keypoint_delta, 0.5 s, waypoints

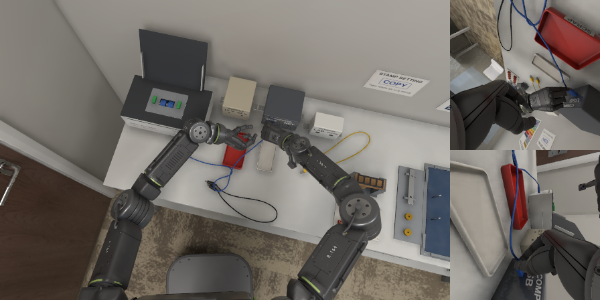R 172 1114 439, 9 75 66, -98 -4 19, 0, tips 16 32 105, 14 45 106, 5 37 54, -9 34 48, -18 34 44. L 96 986 381, 79 21 58, -44 -47 76, 10, tips 13 -23 104, 13 -55 106, 5 -36 62, -8 -34 55, -18 -33 50. Base. Camera 1159, 1 95 31, 100 -1 0

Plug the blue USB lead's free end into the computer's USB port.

R503501511507499500498499502t499522491i504478490m500500500r500502498l500502499 L501501502501503496497498503t500500500i499501500m500500500r500500499l500500499 B500500500
